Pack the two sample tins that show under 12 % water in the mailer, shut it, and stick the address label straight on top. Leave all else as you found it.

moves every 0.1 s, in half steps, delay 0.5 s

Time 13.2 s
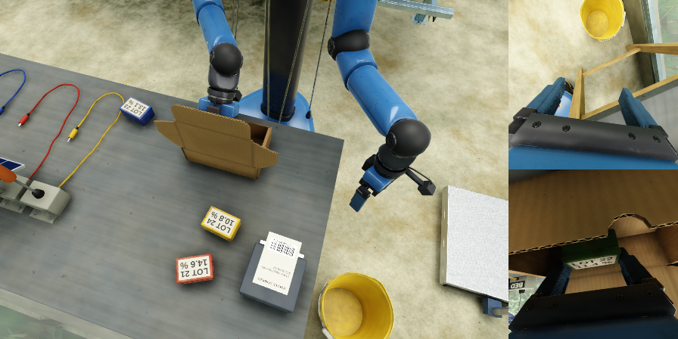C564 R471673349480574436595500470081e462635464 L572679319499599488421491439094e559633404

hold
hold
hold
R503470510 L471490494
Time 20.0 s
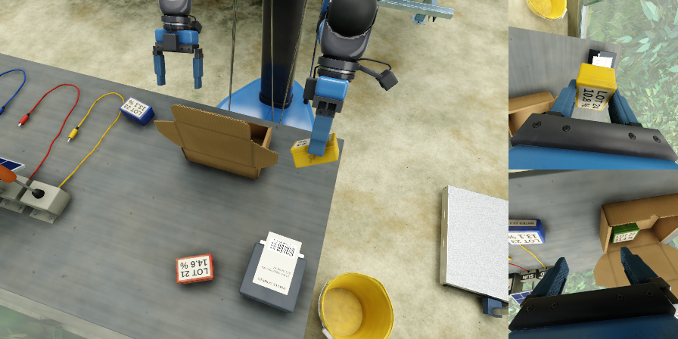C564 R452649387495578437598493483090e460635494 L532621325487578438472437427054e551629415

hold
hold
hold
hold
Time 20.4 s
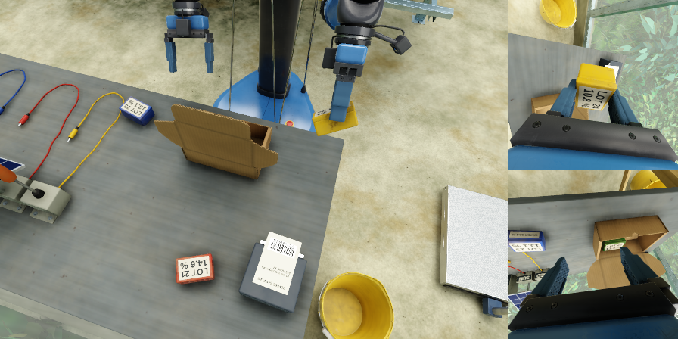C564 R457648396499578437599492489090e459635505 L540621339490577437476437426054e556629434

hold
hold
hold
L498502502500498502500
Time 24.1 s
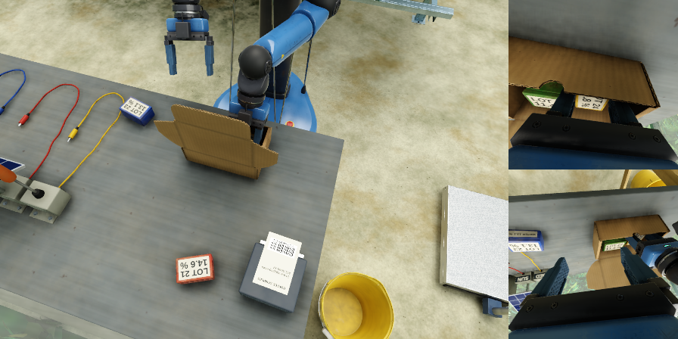C564 R457649394499578437599493489090e459635504 L492677355487590458595500470057e546631445

R480496476504480498481 L503470508
R458492448508458497460 L507440517
R440490425508436497460 L506430525
R431488414506418496460 L508434525500502500492
R435484416500414496462 L515448513502514502500
R444482425492416495500 L524462502504528504500
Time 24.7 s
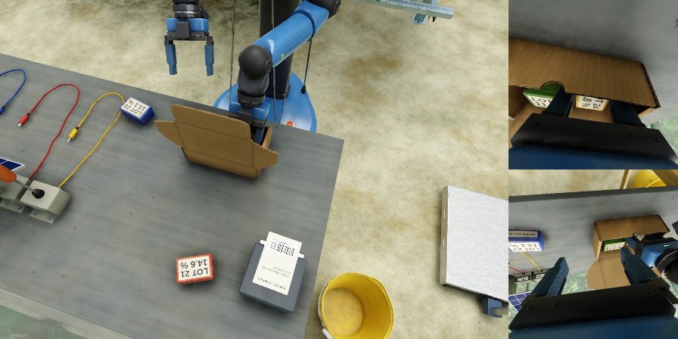C564 R457649394499578437599493489090e459635504 L492677356487590458595500470061e546631445

R455482430488422497500 L537468489504540504500
R469482435484430499500 L552468472504552506500
R479484438482436499500 L565466459503562508482
R490488445484448499500 L573468444501570510500
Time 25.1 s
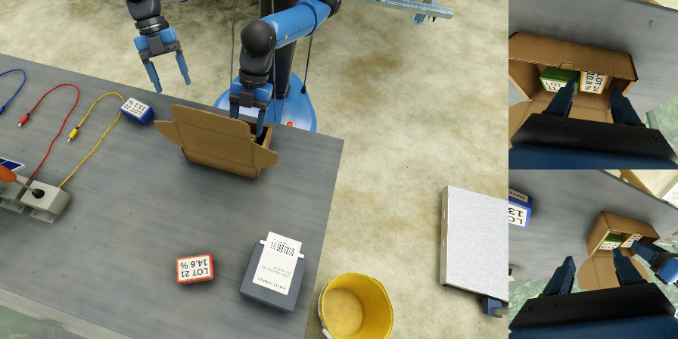C564 R445647379528581448593489534058e452633479 L494663361486590458595500469061e547632447

R502490456488462499500 L574470428499578512500
R506496474494480502500 L564472423497582516500
L554472424494580520500
L533472434490574521500
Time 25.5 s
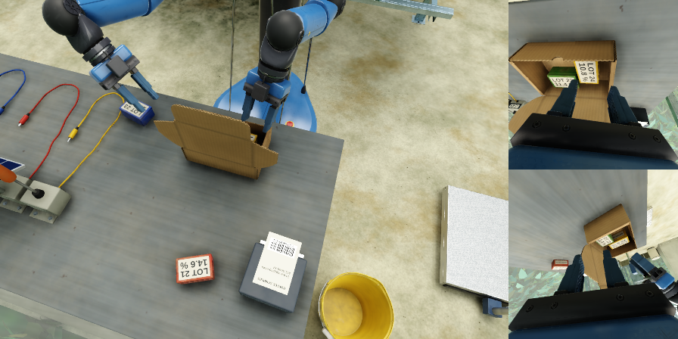C564 R435643363556576468557492582034e436619452 L502655358472590467582504443053e551632444

L510472447488570523500
L493476457488558521500
L482478468489542517500
L480486480491528511500
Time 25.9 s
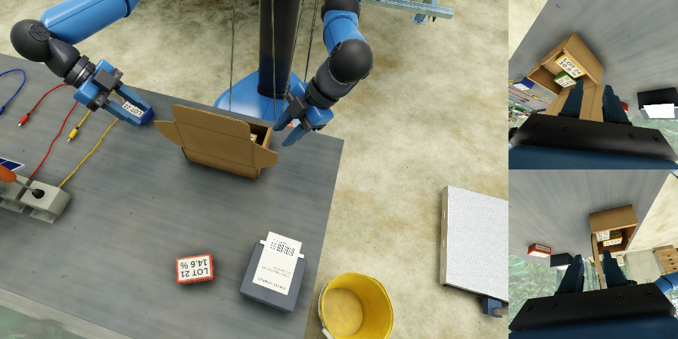C564 R434641354565573480530500595034e430605438 L518648341447585494529511405035e558621417

L487494493496512506500
R500498502
hold
hold
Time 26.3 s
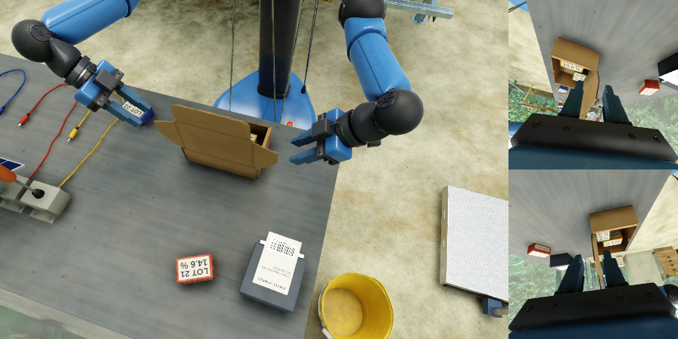C564 R434641354565573479530500595034e430605438 L521643330437576514484505401035e560608401

hold
hold
R500500502
hold
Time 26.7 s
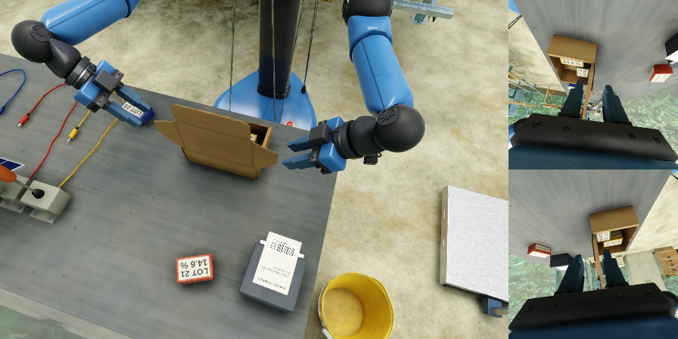C564 R434641354565573479530500595034e430605438 L518641328434573520471500404035e559602396

hold
hold
R514516495500500500497 L488516505500500500497
R531534490500500500493 L471532508502500500493
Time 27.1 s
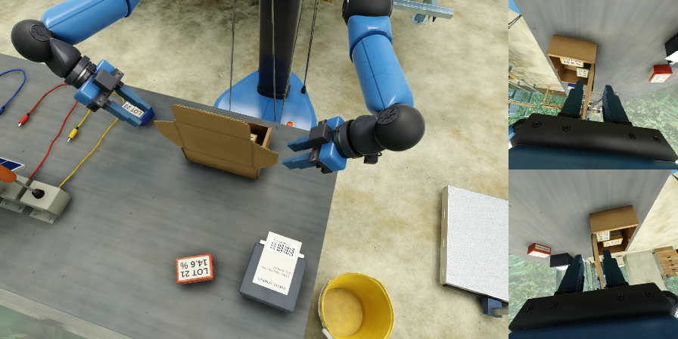C564 R434641354565573479530500595034e430605438 L518641328434573519471500404035e559603396

R539542489 L463540511
R537542489500502498500 L463540511500500500491
R533534491 L469536510
R523524494 L477526508
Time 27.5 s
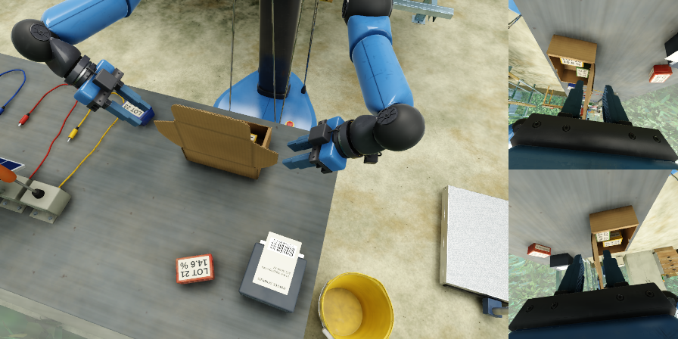C564 R434641354565573479531500595034e430606438 L518641328434573519472499404035e559603396

R512512497 L488514505
hold
R500500500 L500498500
R500500500500500500479 L500498500500498500481
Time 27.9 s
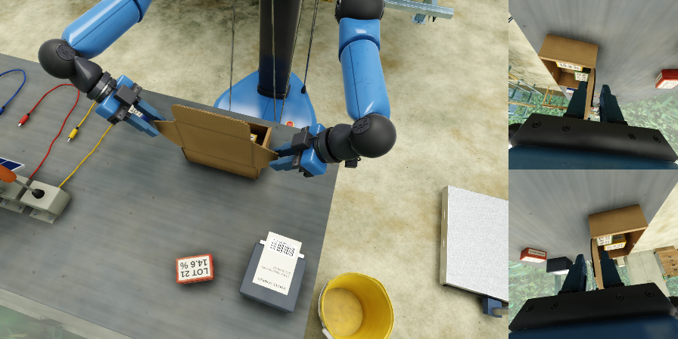C564 R442651351565573479531499595027e434607438 L510650330434573520472501404026e556604398

hold
hold
hold
hold
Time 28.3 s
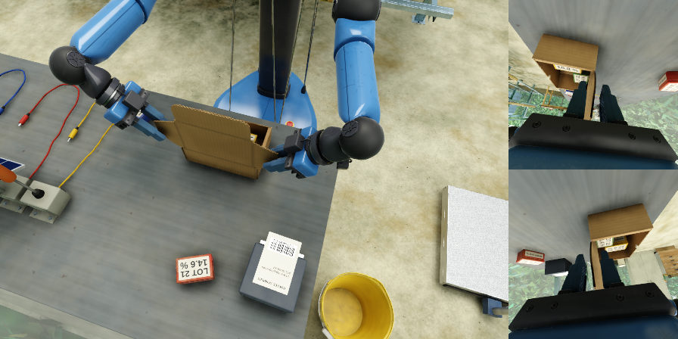C564 R445653351565573479531499595027e435607438 L508653331434573520471500404026e554605399

hold
hold
hold
L500500500500500500497
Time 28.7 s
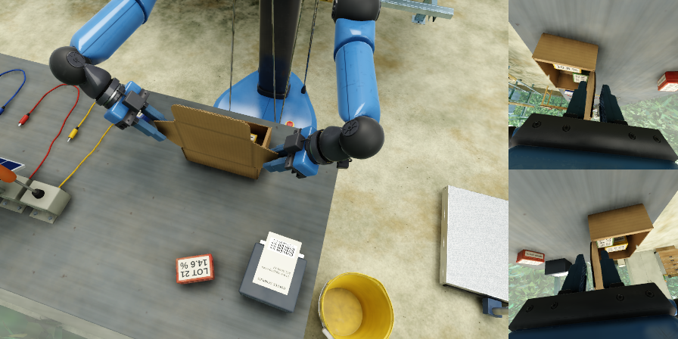C564 R445653351565573479531499595024e435607438 L508653331434573519472500404022e554605399

hold
hold
hold
R502498504500514502500 L502500504500488498500
R503498508500530502500 L501500510500472498500
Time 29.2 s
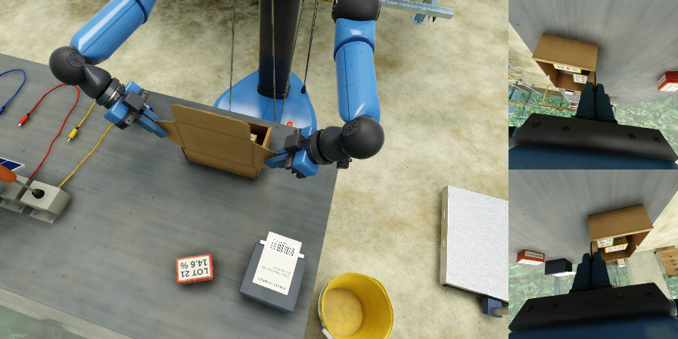C564 R445653351565573479531499595007e435607438 L508653331434573519472500404007e554605399

R509498517500542500500 L503500518500456500500
R513498519498554500500 L502500522498446500500
R516500519500562500500 L498500524498438500500
R519500518500566500500 L494500524500434500500
R523500514500566500500 L490500523500434500500
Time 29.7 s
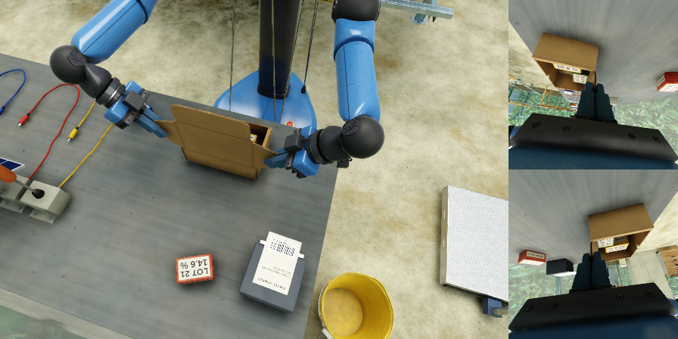C564 R445653351564573476535499594007e436609440 L508653331434573517476501403006e555607401

R523498510498566500500 L486500523500434500500
R523498508498566500500 L484498521500436502500
R524498506498564500500 L484498519498438502500
R524500504494558500500 L485500517496442502500
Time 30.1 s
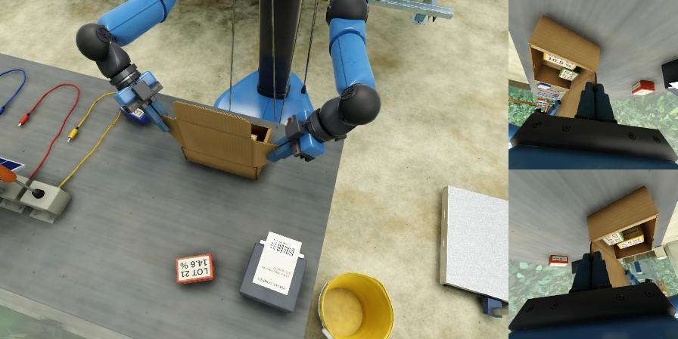C564 R447653354550574454568500573007e444623456 L508653335433573490515500401006e556622419

R522502504492554501500 L483502517494446504500
R520504506488548503500 L485506515487452507500
R518506505482542503500 L487508515483458509500
R515508507478534502500 L491508515481466511500
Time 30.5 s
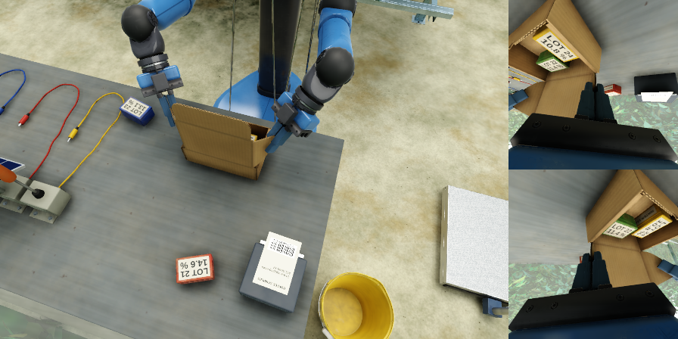C564 R451653357520573435595500530007e453631471 L506653340446573459561500421006e555631439

R513510509474524504500 L495510516477476512500
R509512509471514506500 L497514514473486512500
R507514511469508508500 L499514512471494510500
R503514510471502510500 L503516510471500508500
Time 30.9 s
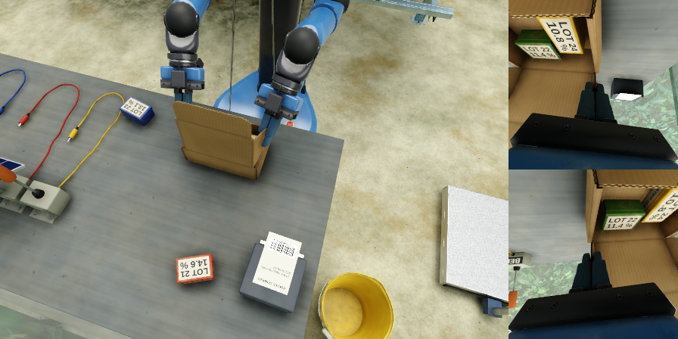C564 R455654358491569428599502489007e459633478 L503653343466569436588499452006e555634451

R501514508475496510500 L503516508473504508500
R502514506477494510500 L504514506475506506500
R500514506479492510500 L505514506478506502500
R498512506485494509500 L504512504482506501500
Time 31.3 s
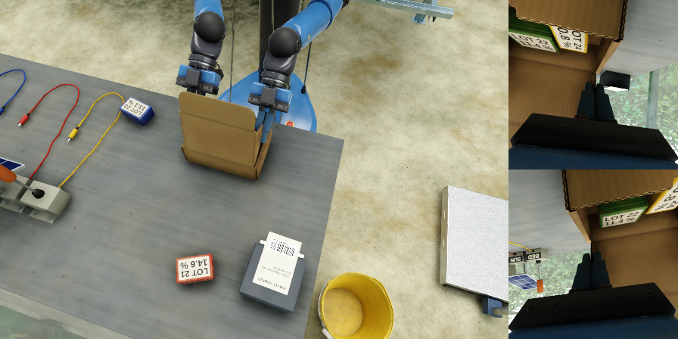C564 R458656360473551418595500469007e461635488 L502656346475551418596500471006e559635463

R500508504490496505500 L502510504488504501500
R500504502494498504500 L500506502494502500500
R500502500
hold
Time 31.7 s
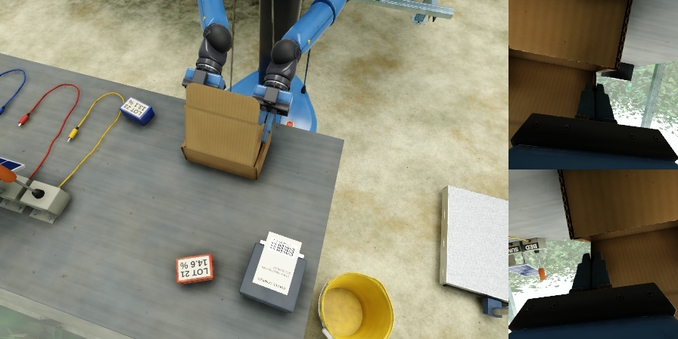C564 R458658362472534410596501470007e460635493 L503658348471534411595500469006e562635468

hold
R500502500500500500511
hold
hold
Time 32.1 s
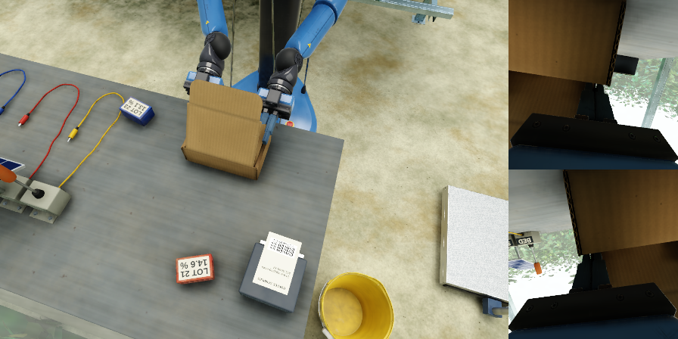C564 R458660363474524406597503474007e459635496 L503660348467524408594497466006e564635470

hold
hold
hold
R503494514
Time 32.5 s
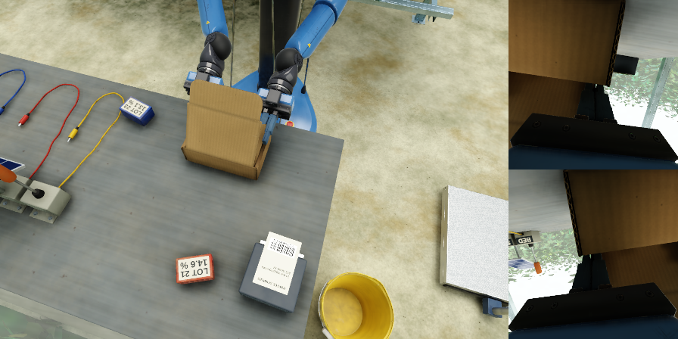C564 R458660363474524406597503474007e459635496 L503660348468524408594497466006e564635470

R511486543
R519482566
R520476570502500500500
R523460560510498505507
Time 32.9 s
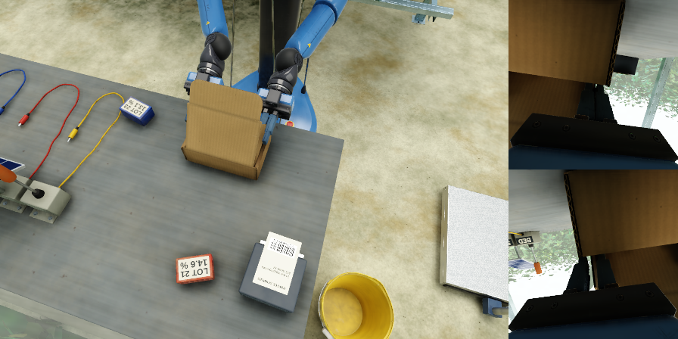C564 R459661363474524406597503474018e459635496 L503660348468524408594497466006e564635470

R530436549521494512500
R535418533532488521514
R537412513540482531500
R538410497541476537519
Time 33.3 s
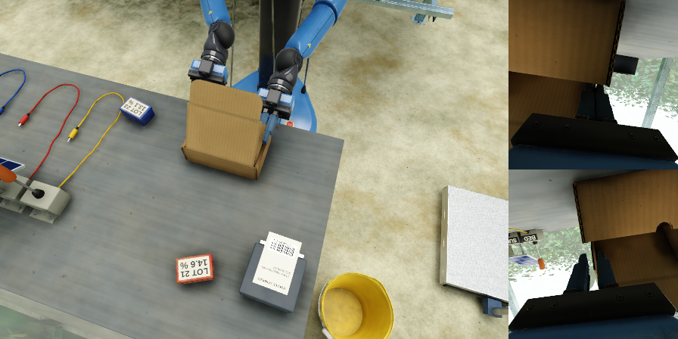C564 R462658373474524407597503474018e458635503 L503660348468524408594497466006e564635470

R534412475543468542500
R528412452546462546500
R522420432548454552500
R519434415550446556500
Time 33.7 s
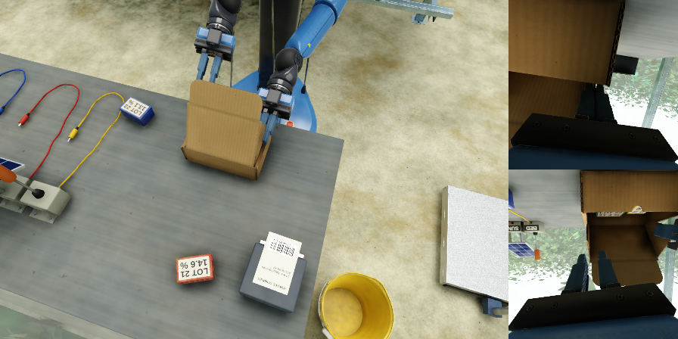C564 R468643383476538411597519482028e455635510 L503660349468524408594497466006e564635470

R515464411552442554500
R511500415554440549503
R508532428549448536500
R508552445542460523500
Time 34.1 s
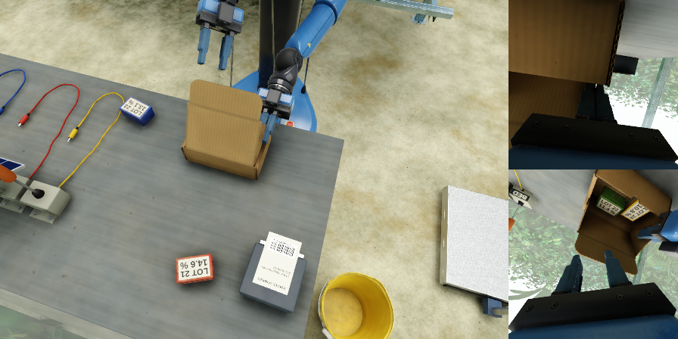C564 R475624376481560422585550518040e463635489 L503660349468524408594497466006e564635470

R512554481527474512500
R513542519510490503500
R511544535506498498500
R509550533510500497500
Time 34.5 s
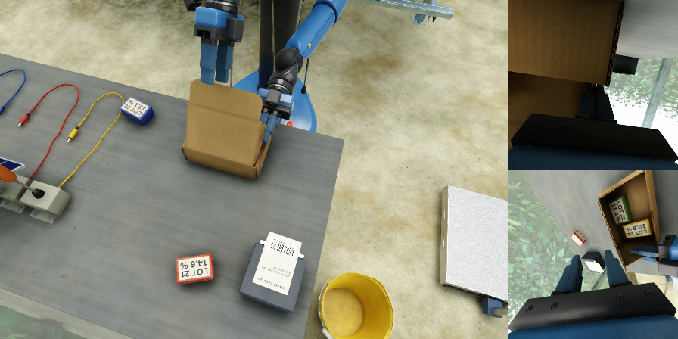C564 R478619357484581443543557570041e471623454 L503660349468524409594497466006e564635470

R505562518523500494500
R500570500535500491500
R495564486533500489500
R494556479525502492483
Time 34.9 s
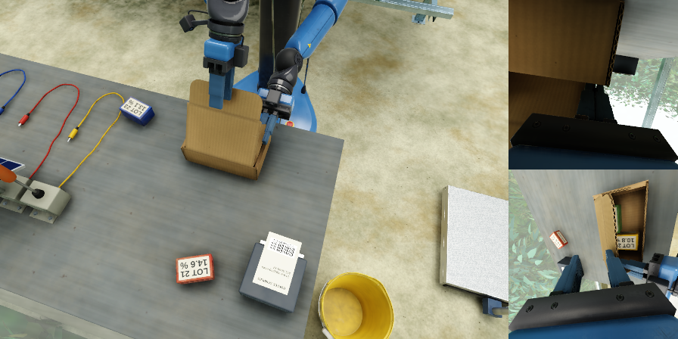C564 R481629355486588455527547584043e472618447 L503660349468524409594497466006e564635470

R493540485514502495500
hold
hold
R500504500
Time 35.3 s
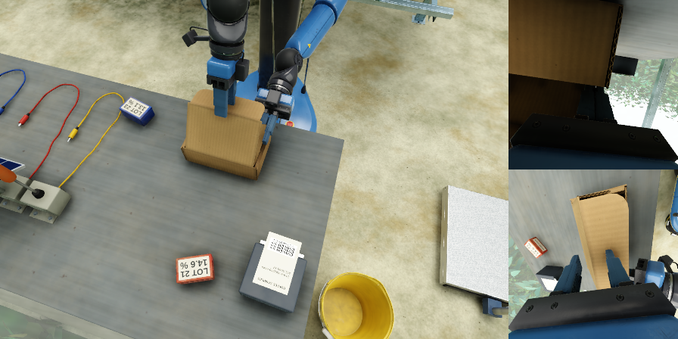C564 R482641358491596473529528592043e471617446 L503661349468524409594497466006e564635470

hold
hold
L502500502500500500512
hold
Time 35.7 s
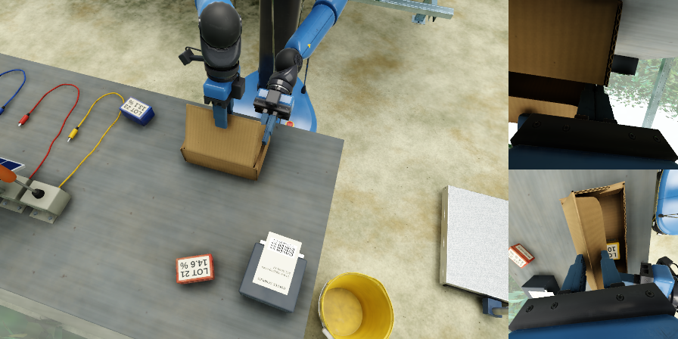C564 R481647355495598482530518594028e470613440 L503660348468524409594497466006e563635470

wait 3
L500500500
L502498506
L511492533
L521486558
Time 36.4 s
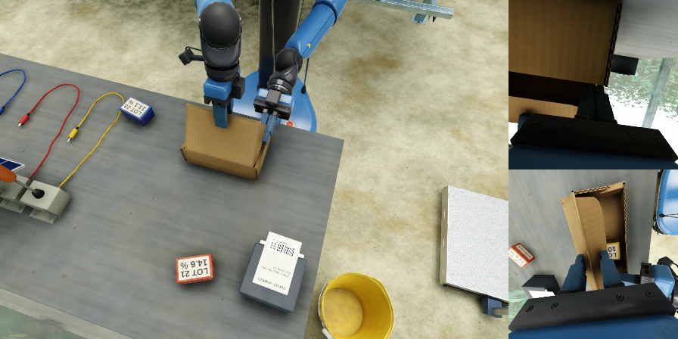C564 R481647355495598482530519594028e470613441 L503660348468524409594497466008e564635470

L525482564
R500506500498500500500 L530480555497500492508
R500508502492498501500 L540478527490500471500
R500514506486498505500 L549480492486500449517
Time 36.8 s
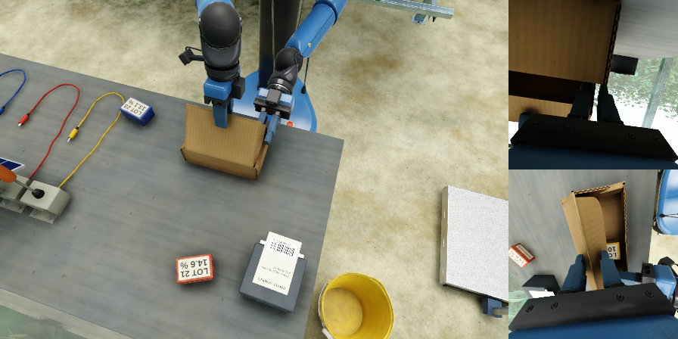C564 R481647355495598482530519594028e470613441 L504660350468524409594497466018e565635473

R501522512475500508500 L552486454482500428500
R503528516469500510500 L546492423483502418508
R503532516467500511500 L532500406487504417500
R503532514467500511500 L520506397492508421500
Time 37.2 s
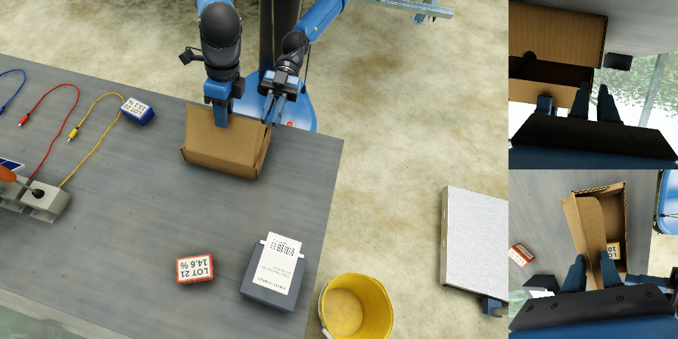C564 R481647355495598481529519594027e470613441 L509656362468524408594494466018e572633482

R501532512467500509500 L509510390498512428500
R501532512467500509500 L503512388503516432500
R501530510469500510500 L497516389509520441500
R501528508471502508500 L493518391514526449500
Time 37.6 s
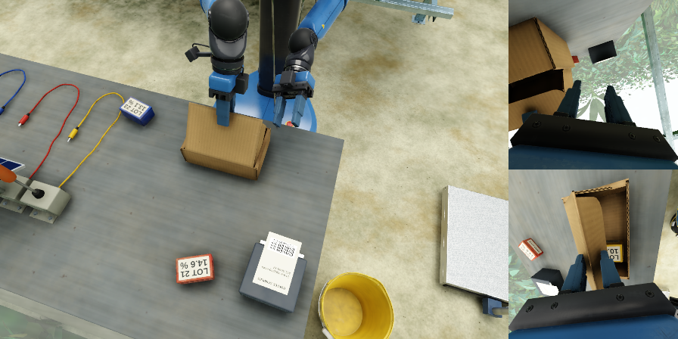C564 R482650358490593465527537589027e470621452 L520653354480526405578446469044e569634480

R503520512494502502516 L489518389516532455500
R506506523531500490500 L485520388517536463500
R508500529551500484500 L486520403518534475500
R508502529553500484500 L488514427515528487500
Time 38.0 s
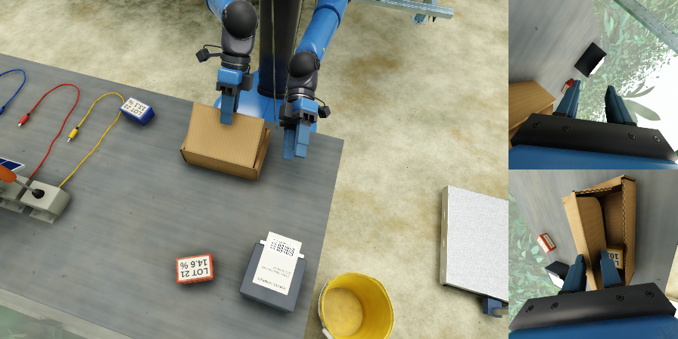C564 R482655361483580443523560577027e469629468 L522655330487532406534413466044e559635460

R508512525545500488500 L491506457508518495500
R506526521533500491500 L495500484
R505538516521500494500 L498498500
R501542510512500497500
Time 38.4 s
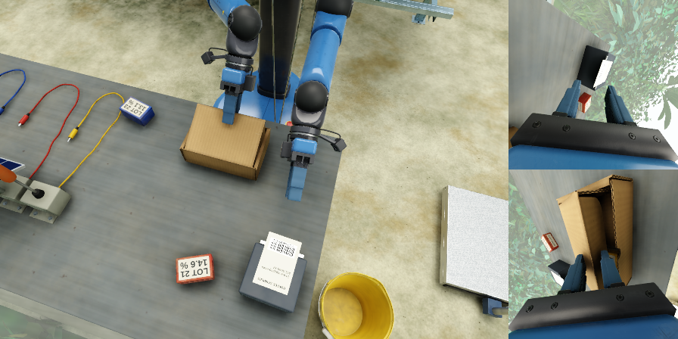C564 R483659364483580442523561576028e468631472 L520659306480547414494412453044e553629434

R500534504506500498500
R500518502
R502488504
R503452512
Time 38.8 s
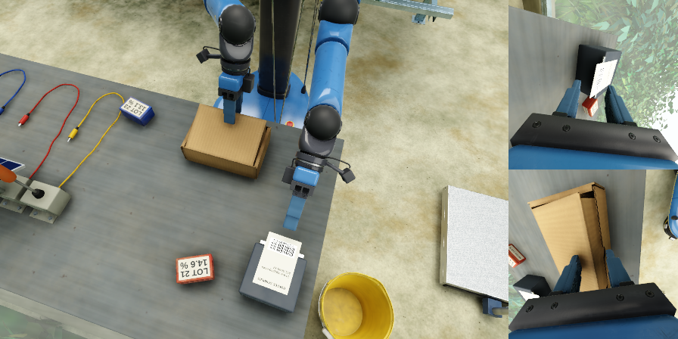C564 R485662369491595471528530591044e469626461 L519661295471554421482416449044e552622419

R503444512
R502468506
hold
hold
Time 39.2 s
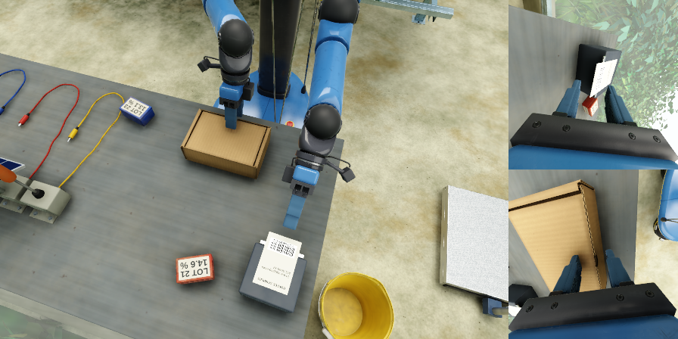C564 R485668370493597477528524593044e469626460 L519661295471554421482416449044e552622420

L500500500502500498500
R500500500
L500498500500500500500
R488492495496502494485 L495500488
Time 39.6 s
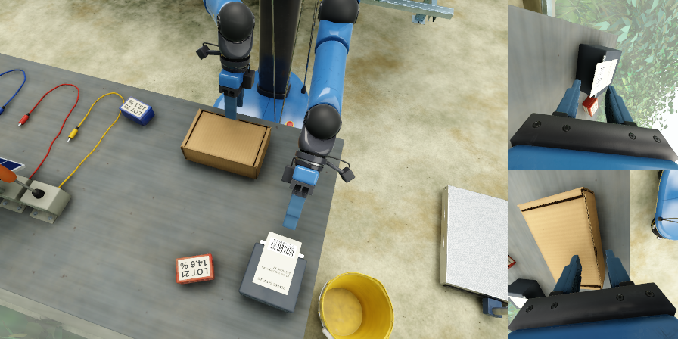C564 R486660372493597477528524593043e470626460 L519661295471554421482416449044e552622420

R467480483493504481500 L487502465
R444476467491510463463 L482502452
R426476450489518439500 L482502454
R414478441488522429500 L487502467500500500460
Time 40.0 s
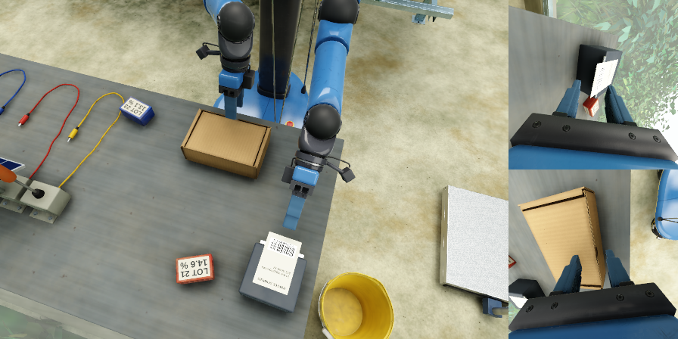C564 R486660372493597477528524593043e470626460 L519661295472555421481416448044e552622419

R412482441492520431500 L493500485500500500460
R426488450497516444500 L500498498500500500460
R445492461499510464500
R468496477499504482500 L502500502500498502462
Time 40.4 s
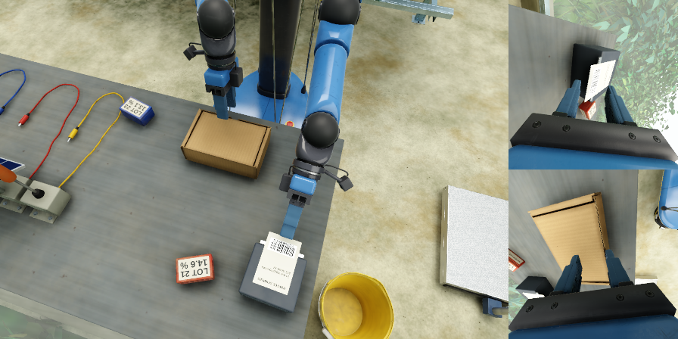C564 R479656368506596473535523591035e464626459 L516661289472555421482416449044e550616412

R487498491500502494500
L502500500500500500500
hold
hold
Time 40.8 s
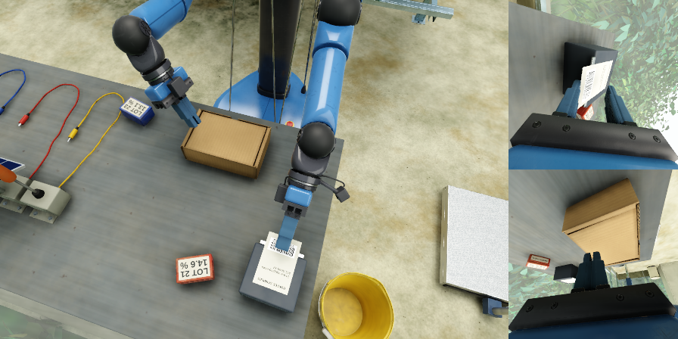C564 R461653356547581463556505583003e449623454 L514662284472555421481416449038e548612407

hold
L500500500
hold
hold
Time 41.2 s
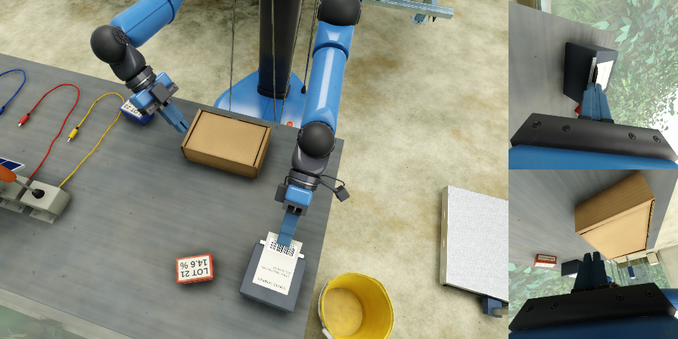C564 R456652353552576462558500581003e446621451 L514662284472555421482416449000e548612407

hold
L500476496
L499452492
R500498500 L497438490
L495434490
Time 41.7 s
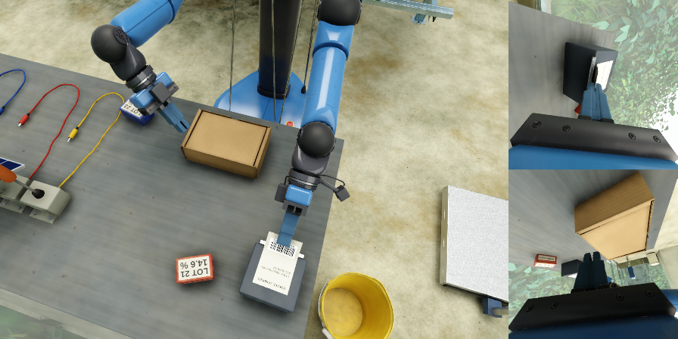C564 R456652353552577462558500581003e446621451 L514662284472555421482416449000e548612407

L495436492
L492442499
L482454529
L471468564
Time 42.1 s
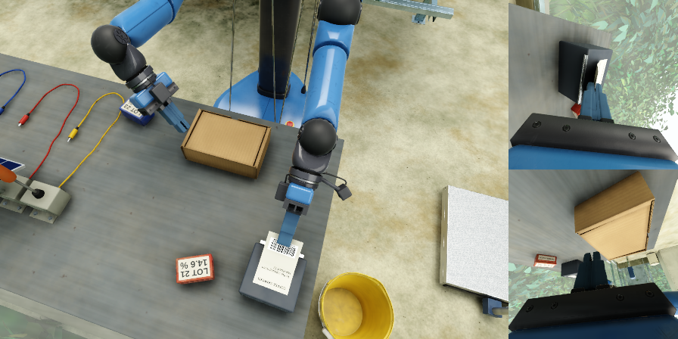C564 R456652353552577462558500581003e446621451 L514655283472555421482416448000e548612407

L460482593502498500500
L453490611
L450498618500498500500
L452504619
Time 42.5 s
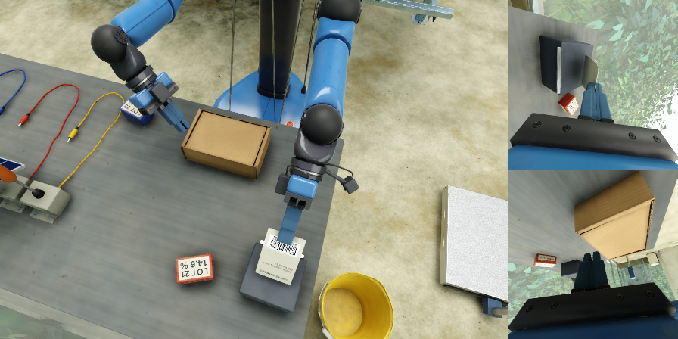C564 R456652353552577462558500581003e446621451 L513642283472554421482416449000e547613408

L452508619500498500500
L452510619
L452510619498498500500
L452510617
